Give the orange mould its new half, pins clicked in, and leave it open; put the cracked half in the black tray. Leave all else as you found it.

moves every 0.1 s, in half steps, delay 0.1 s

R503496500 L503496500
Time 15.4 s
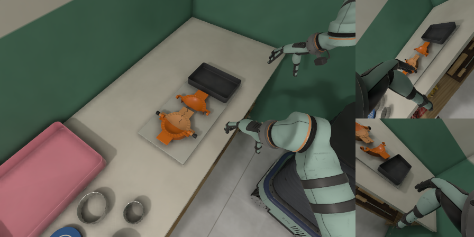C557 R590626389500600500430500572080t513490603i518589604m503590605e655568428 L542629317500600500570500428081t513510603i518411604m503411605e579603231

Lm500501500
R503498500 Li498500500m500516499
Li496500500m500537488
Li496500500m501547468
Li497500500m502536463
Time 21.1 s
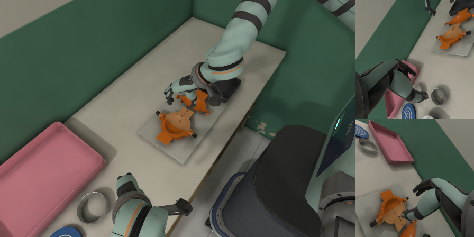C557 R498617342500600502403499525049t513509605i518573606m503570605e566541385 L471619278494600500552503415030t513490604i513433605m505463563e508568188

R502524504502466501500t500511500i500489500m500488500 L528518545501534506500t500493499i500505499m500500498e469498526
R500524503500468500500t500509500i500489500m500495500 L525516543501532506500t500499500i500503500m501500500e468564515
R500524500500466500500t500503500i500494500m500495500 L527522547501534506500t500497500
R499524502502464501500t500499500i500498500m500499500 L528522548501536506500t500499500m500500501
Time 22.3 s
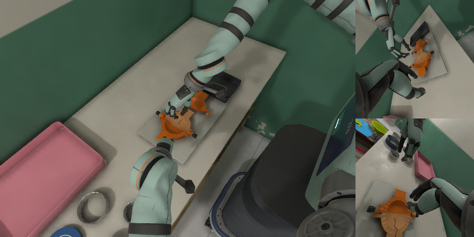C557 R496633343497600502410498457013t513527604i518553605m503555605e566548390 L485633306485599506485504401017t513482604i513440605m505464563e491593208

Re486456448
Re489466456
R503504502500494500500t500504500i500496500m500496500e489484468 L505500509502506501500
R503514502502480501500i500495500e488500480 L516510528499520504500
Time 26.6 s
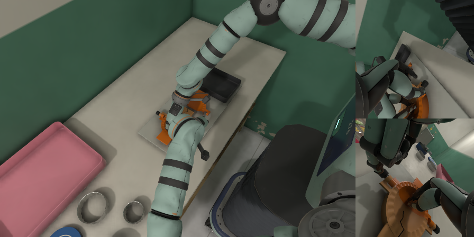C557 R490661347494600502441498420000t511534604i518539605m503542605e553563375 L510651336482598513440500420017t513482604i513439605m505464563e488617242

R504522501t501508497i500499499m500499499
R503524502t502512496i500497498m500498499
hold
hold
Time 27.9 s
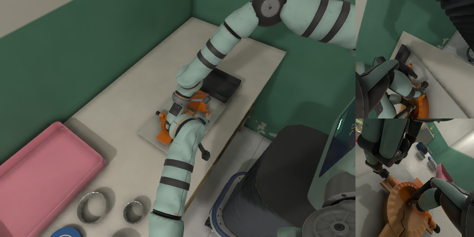C557 R490661347494600502440498420000t511535604i518538604m503541604e552564375 L510651336482597513440500420017t513482604i513439605m505464563e489617243

hold
hold
L498514503500498500500
L496526505
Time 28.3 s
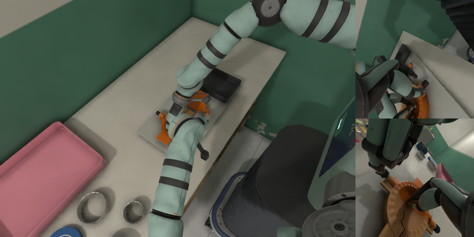C557 R490661347494600502440498420000t511535604i518538604m503541604e552564375 L510651336482597513440500420017t513482604i513439605m505464563e488617243

L498526503
L497522500
L497512500
hold
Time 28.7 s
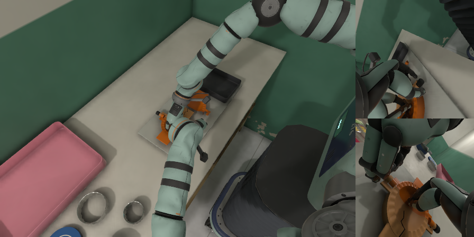C557 R490661347494600502440498420000t511535604i518538604m503541604e552564375 L509657337482597513440500420017t513482604i513439605m505464563e490620242

L500500500
Lt500498500i500502500
Lt500496500i500504500
Lt500496500
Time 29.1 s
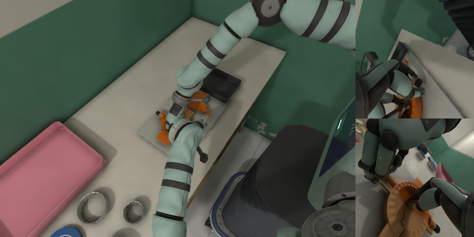C557 R490661347494600502440498420000t511535604i518538604m503541604e552564375 L509657337482597513440500420017t513482604i513439605m505464563e491620242

Lt500496500i500504500
Lt500497500i500504500
Lt500497500i500504500
Lt500497500i500504500
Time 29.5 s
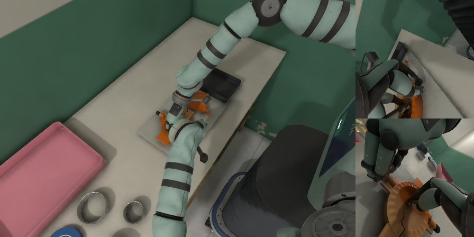C557 R490661347494600502440498420000t511535604i518538604m503541604e552564375 L509657337482597513440500420010t513477604i513444605m505464563e491620242

Lt500497500i500504500
Lt500497500i500505500
Lt500496500i499500500
Lt500496499i501505498m500500499
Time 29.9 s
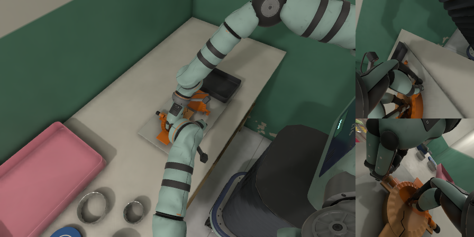C557 R490661347494600502440498420000t511535604i518538604m503541604e552564375 L509657337482597513440500420006t513474604i513448606m505464563e491620242

Lt501486495i503516494m500500498
Lt502477490i505525489m500500497
Lt503474488i505527487
Lt503474488m500500497
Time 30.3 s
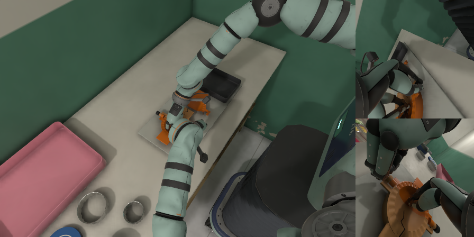C557 R490661347494600502440498420000t511535604i518538604m503541604e552564375 L509657337482597513440500420003t513472604i514450605m505463561e491620242

L501498498
L507498495m500500497
L513500490
L521500486500500500500
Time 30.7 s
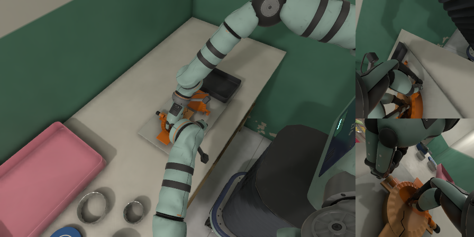C557 R490661347494600502440498420000t511535604i518538604m503541604e552564375 L510657336482597513441500420002t512471604i513450605m505463558e491620242

L524498483m500500497
L520498485
L512500492
Lm500500498
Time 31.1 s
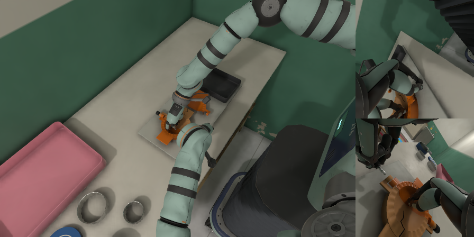C557 R490661347494600502440498420000t511535604i518538604m503541604e552564375 L514657333481597514441500420002t512471604i513450605m505463555e492621239

hold
hold
hold
L479500488493498492500t503479491i504522490m500499499
L456502475488498483500t503482493i503519492
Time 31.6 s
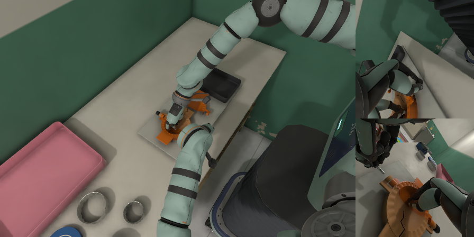C557 R490661347494600502440498420000t511535604i518538604m503541604e552564375 L514657332482598513441500420002t512471604i513450605m505463553e492621239

L439504467485498478500t503485494i503516493
L433506465482498478500t503487495i499515494e487470482
L446508475487498482500t505488496
L466512488493498489500t507488496i498512495
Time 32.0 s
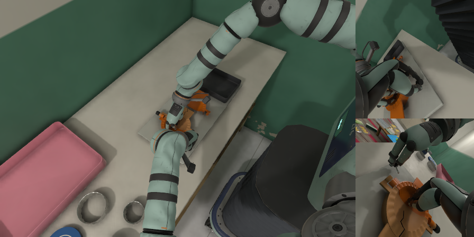C557 R490661347494600502440498420000t511535604i518538604m503541604e552564375 L502659325498600501442499419003t511472604i515450605m505462552e488615235

L481514498495500496500t506488496i501511496
L490512503t502491498i501508498
L498506503t498497499i500503499
Lt496501500i501500500
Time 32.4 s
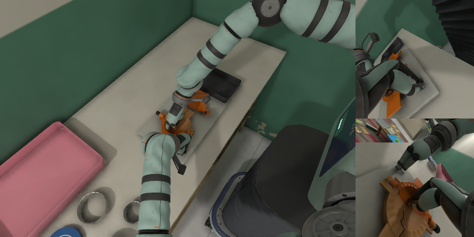C557 R490661347494600502440498420000t511535604i518538604m503541604e552564375 L499661324501600499442499418004t516473604i513449605m505462552e488614235

Lt497501500i500499500
Lt498502500i500499500
Lt500502500i500498500
Lt500506500i500494500m500500501
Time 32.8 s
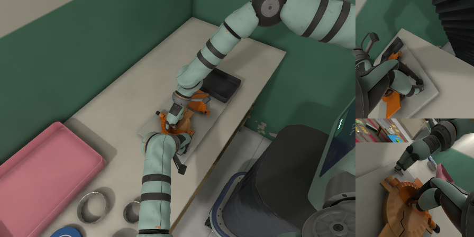C557 R490661347494600502440498420000t511535604i518538604m503541604e552564375 L499661324501600499442499418007t513475604i513448606m505462552e488614235

Lt500507500i500492500m500500502
Lm500501507
Lm500501507
Lm500501506
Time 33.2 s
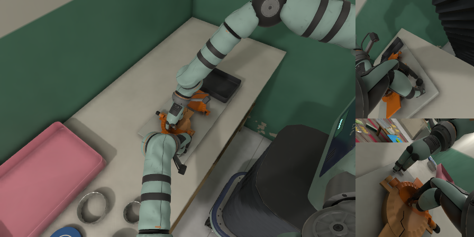C557 R490661347494600502440498420000t511535604i518538604m503541604e552564375 L499661324501600499442499418017t512481604i513440606m505463557e488614235

Lm500500504
hold
hold
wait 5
L499480502
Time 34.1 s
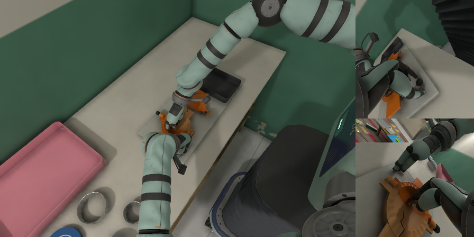C557 R490661347494600502440498420000t511535604i518538604m503541604e552564375 L499661324501600499442499418018t512482604i513440606m505463562e488614235

L493460502502500501500
L467454509507500508500
L438458520513502516500
L421466532517502521500
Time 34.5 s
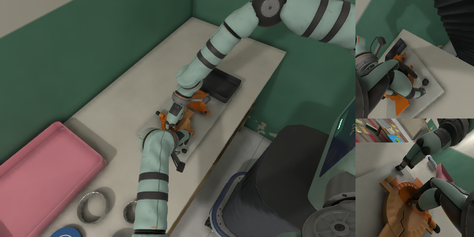C557 R490661347494600502440498420000t511535604i518538604m503541604e552564375 L496655325498600501442499418018t512482604i513440606m505463562e486611235

L418476542517502524500
L427484559513500518500
L437490575507500511500
L450498588
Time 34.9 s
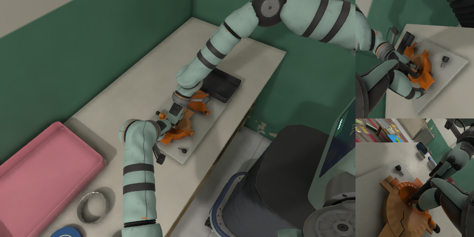C557 R490661347494600502440498420000t511535604i518538604m503541604e552564375 L479649334483598512441500419018t512482604i513440606m505463562e485609241

L465504595i499498500
L487508590
L508510580
L517508559
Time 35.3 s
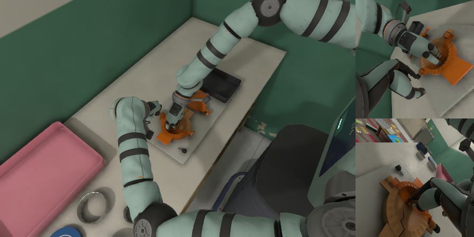C557 R490661347494600502440498420000t511535604i518538604m503541604e552564375 L471649351482598513441500420018t512482604i513440605m505463562e485609262

L517508537
L512504517
L503502505
hold
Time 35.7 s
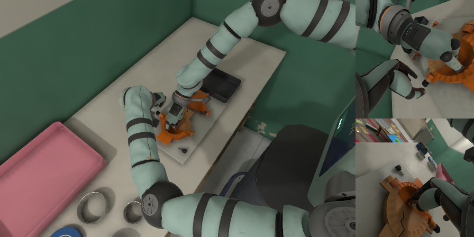C557 R490661347494600502440498420000t511535604i518538604m503541604e552564375 L474651363481597513441500419018t512482604i513439605m505463562e487609270

hold
hold
L499514502
L496526502501500498500
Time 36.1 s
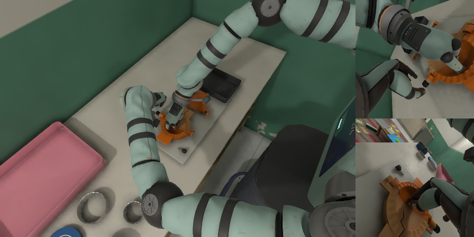C557 R490661347494600502440498420000t511535604i518538604m503541604e552564375 L474652363481597513441500419018t512482604i513439605m505463562e487609271

L496528502
L499522502
L500512500
hold
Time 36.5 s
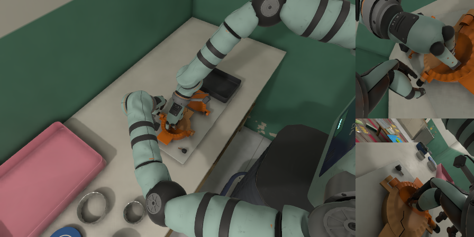C557 R490661347494600502440498420000t511535604i518538604m503541604e552564375 L474657363482597514441500419018t512482604i513439605m505463562e489611271

hold
L499500502t500497500i500503500
Lt500495500i500505500
Li500505500
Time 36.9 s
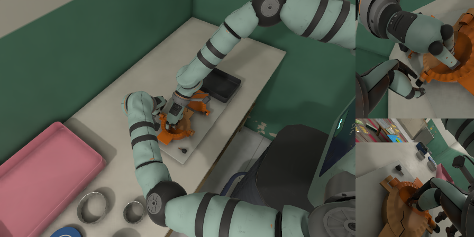C557 R490661347494600502440498420000t511535604i518538604m503541604e552564375 L474657363482597514441500419017t512481604i513440605m505463562e489612271

Lt500496500i500506500
Lt500496500i500506500
Li500506500
Lt500497500i501506500
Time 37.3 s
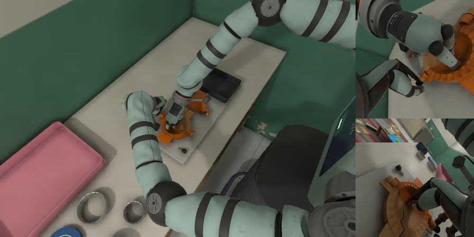C557 R490661347494600502440498420000t511535604i518538604m503541604e552564375 L474657363482597514441500419008t513476604i513447606m506463562e489612272

Lt500501500i501506500
Lt501495499i501506498
Lt502484495i503516493m500500498
Lt503474489i505524487m500500497
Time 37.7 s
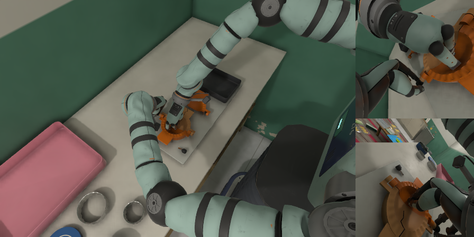C557 R490661347494600502440498420000t511535604i518538604m503541604e552564375 L474657363482597514441500419007t513476604i513451606m506463562e489612272

L498500499t503472488i505526486
Lt503472488i505526486m500500497
L495500503
L489500507m500500497
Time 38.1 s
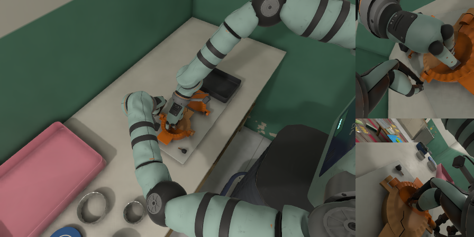C557 R490661347494600502440498420000t511535604i518538604m503541604e552564375 L474657363482597514441500419003t513474604i513452605m506463559e489612271

L483500512
L478500515
L475500518m500500498
L479500517
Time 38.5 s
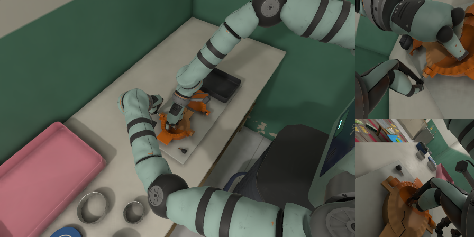C557 R490661347494600502440498420000t511535604i518538604m503541604e552564375 L471658366482597514441501419003t513474604i513452605m506463556e490610275

L487498510
Lm500500498
hold
hold
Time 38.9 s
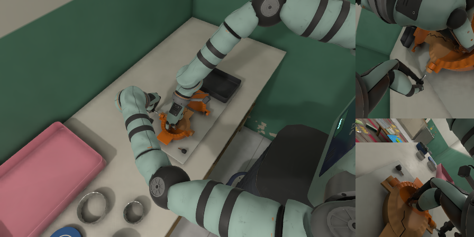C557 R490661347494600502440498420000t511535604i518538604m503541604e552564375 L469658367482597514441501419003t513474604i513452605m506463554e491609279

hold
R503512500 L485488480t502477491i504521490m500499499
R503500500 L470478461t502481493i503518492
R503482500 L469476442t502483494i503516493
